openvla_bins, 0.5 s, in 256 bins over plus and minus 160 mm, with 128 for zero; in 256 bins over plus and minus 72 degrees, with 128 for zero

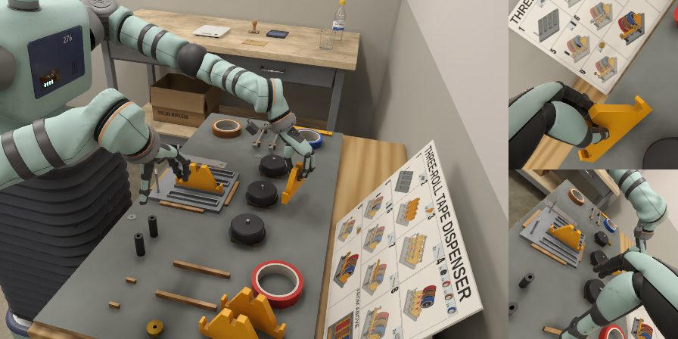R -170 32 731, -5 84 54, 54 -43 72, 81, tips 13 -10 103, 18 89 104, 3 90 105. L 102 11 951, -5 84 54, -89 -29 36, 9, tips 13 -29 105, 20 -50 106, 6 -50 106. Base. Camera 621, 5 -84 -54

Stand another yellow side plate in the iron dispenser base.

128 128 128 128 128 128 255 128 128 128 128 128 128 128 128 128 79 108 110 130 155 147 0 128 128 128 128 128 128 128 128 128 128 128 128
